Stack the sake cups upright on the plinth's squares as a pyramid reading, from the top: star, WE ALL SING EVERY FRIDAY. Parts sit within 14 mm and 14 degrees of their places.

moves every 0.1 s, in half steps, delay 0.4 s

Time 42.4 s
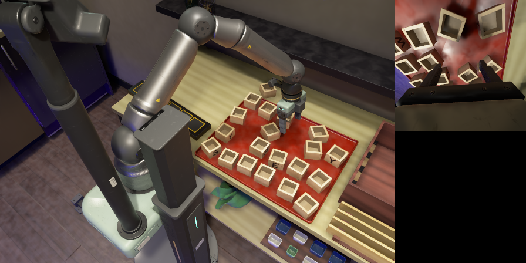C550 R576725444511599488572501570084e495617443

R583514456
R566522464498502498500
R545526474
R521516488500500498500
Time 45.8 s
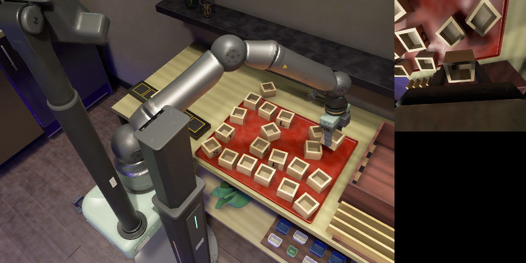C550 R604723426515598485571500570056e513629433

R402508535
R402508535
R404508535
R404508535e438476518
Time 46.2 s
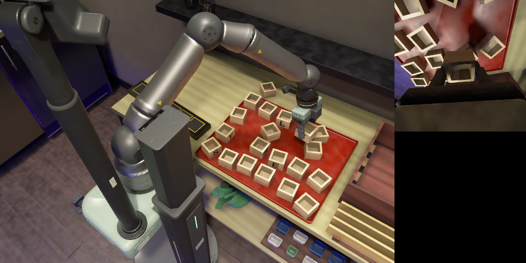C550 R583722434515598485571499571056e497616439

R404508535500498502500
R402508535
R402510535
R404510535
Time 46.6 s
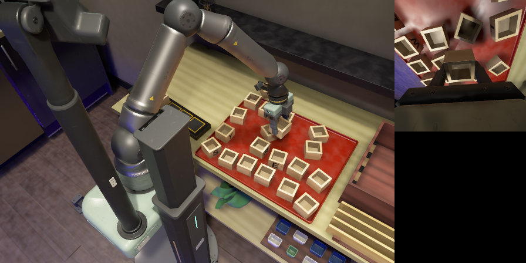C550 R561724442516598485571499571056e483608443

R404508535
R402508535500498500500
R402508535e435490508
R404508535
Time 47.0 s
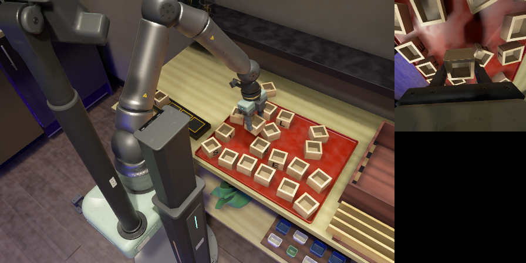C550 R539726450515598486570499571056e469603445

R404510535
R404510535
R404514535500498502500
R408518533
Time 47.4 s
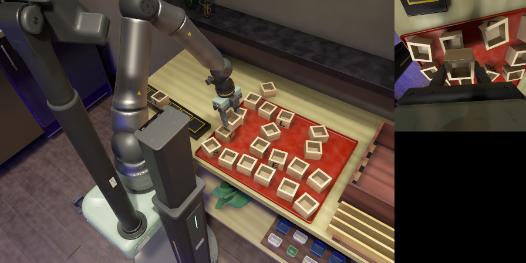C550 R517728457516598486569499572056e455599446

R423522527
R444526519
R469524511
R489512505
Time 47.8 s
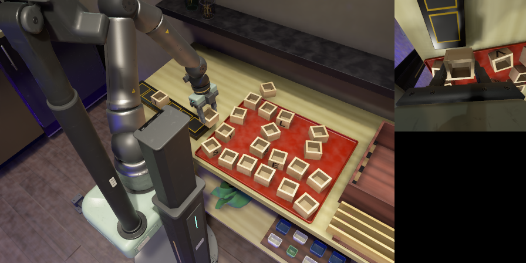C550 R496730465516598486569500572056e442599447

hold
hold
R500512502
R498526502500498500500
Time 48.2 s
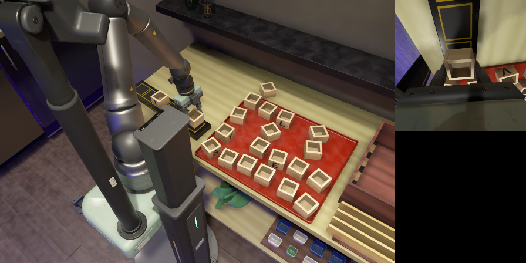C550 R483736470515598485569500573056e436601450

R498526500
R500518500
R500510500
R500506500500500500527
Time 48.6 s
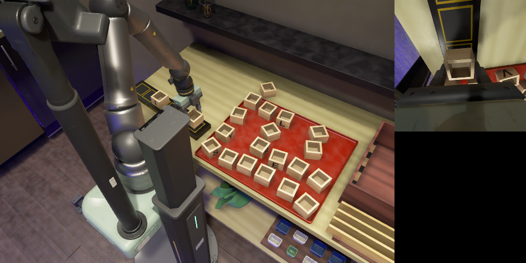C550 R482737470515598486569500573056e436602451

hold
hold
hold
R500494502
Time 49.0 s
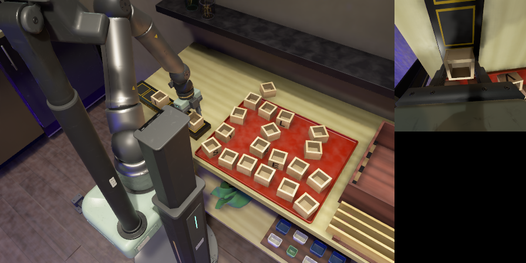C550 R482741470515598485568500573056e437604455

R500472500
R504450496e480472460
R522438478502498500500
R542440458502498502500
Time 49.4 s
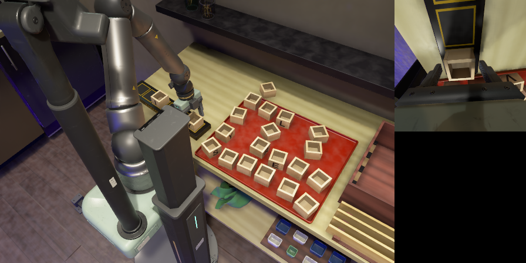C550 R482742470515598486568500573083e437604455

R560458440504496504500
R569478430504494504494
R574490425504494504500
R574496425504494504500
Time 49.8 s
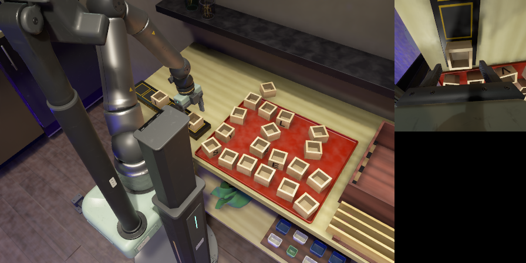C550 R484732468515598487568499574083e436599447

R576500425504494504500
R575500427504494504500
R575500427504494504500
R573502427504494504500
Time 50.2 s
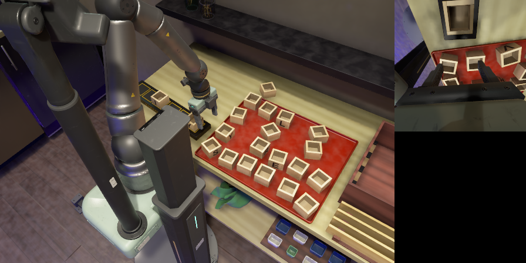C550 R499726453512599490565500576077e447592435

R574502425504494504500e560508480
R574500425504494504500
R576502425504494504500
R576504425503494506500
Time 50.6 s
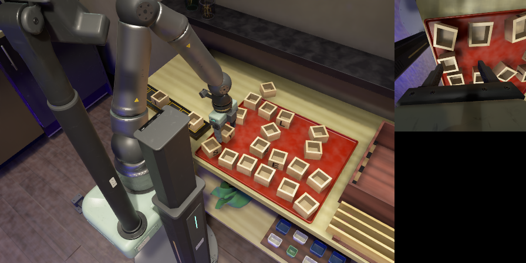C550 R516725437509599494561500579077e462592428

R573508429503496506500
R567512432504496504500e564524460
R551520447502496502500e557522455
R534524463502496502500e546520464
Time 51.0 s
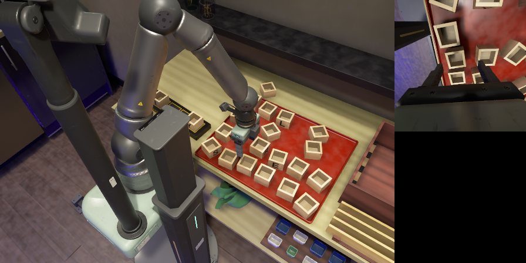C550 R532726420505600497557500582077e476594422

R518516484e526512480
hold
hold
hold
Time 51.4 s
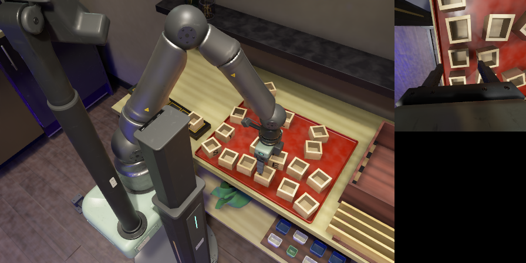C550 R547729405501600500555500584077e490599414

hold
R500538500e527516487
R500572500e551534475
R502570498e548536479
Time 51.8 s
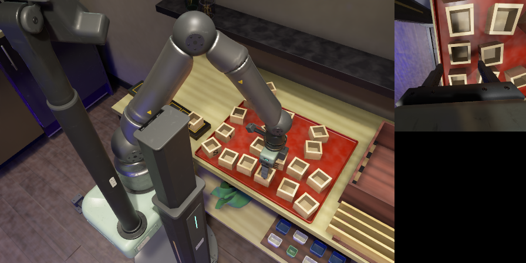C550 R549731403500600500554500584077e493601412

R500552500e538528486
R500532500e523518488
R500518500e513510489
R500508500e505504494
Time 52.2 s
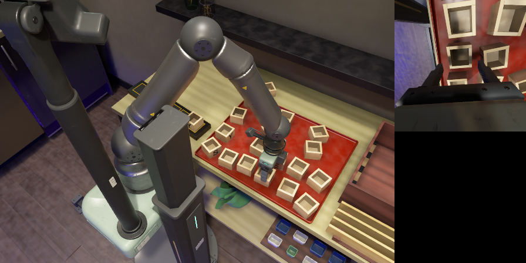C550 R549739403500600500554500584077e499605409

R500502500e502500498
hold
R500500500500500500460
R500500500500500500460
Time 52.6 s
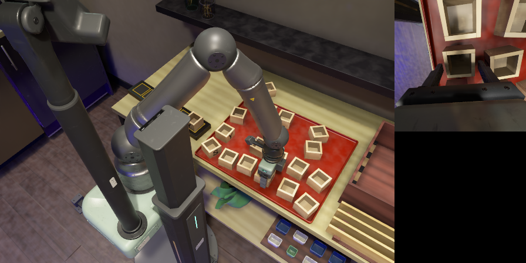C550 R549747403500600500554500584077e505609406

R500500500500500500460
R500500500500500500490
R500484500500504500490
R500458500500508500490
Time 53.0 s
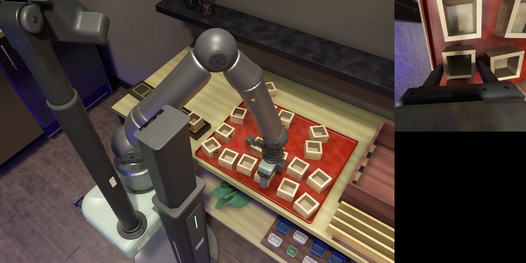C550 R549748403500600500554500584060e505609406

R498432502500512500500
R493410507500520500500
R476408522500526500500
R454424542500526502500
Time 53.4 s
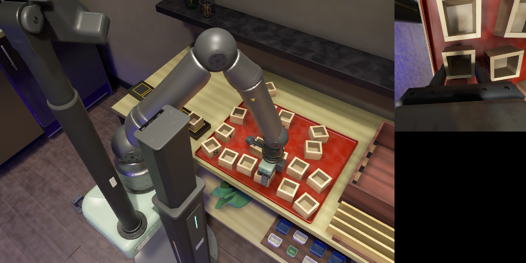C550 R549746403500600500555500584057e504609406

R438448558500526502500
R427470569500526500500
R423486573500526500500
R423496573500528502500
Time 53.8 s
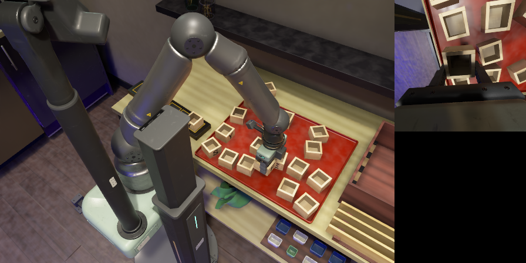C550 R547728405501600500566499575057e490598408

R420502575500528502500
R420504575500526500500
R421502573500526500500
R421502573500528502500
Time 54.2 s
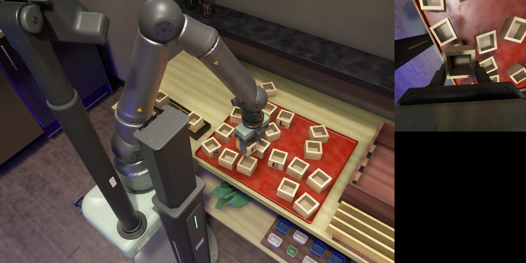C550 R531720420501600500580499560057e474591412

R420504575502528502500
R422504575502526500500
R421502573500526500500
R420502575500528500500
